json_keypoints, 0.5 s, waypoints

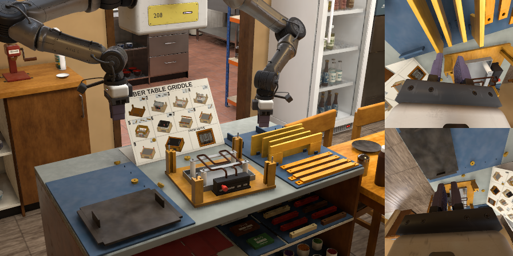R 342 -339 334, 1 -1 -100, -99 10 -1, 13. L 288 286 163, 0 0 -100, 87 -49 0, 27. Base. Camera 1614 -820 846, -80 47 -38, 51 86 0
{"right": {"points": [340.9, -338.5, 453.8, 357.8, -341.0, 333.9, 325.3, -337.6, 333.7]}, "left": {"points": [288.1, 286.1, 282.6, 308.5, 274.4, 162.6, 267.4, 297.4, 162.6]}, "base": [0.0, 0.0, 0.000]}

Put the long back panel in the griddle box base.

{"right": {"points": [340.9, -338.4, 453.8, 357.7, -340.9, 333.9, 325.2, -337.5, 333.7]}, "left": {"points": [255.6, 395.8, 268.3, 279.0, 395.6, 148.3, 231.8, 395.7, 148.4]}}
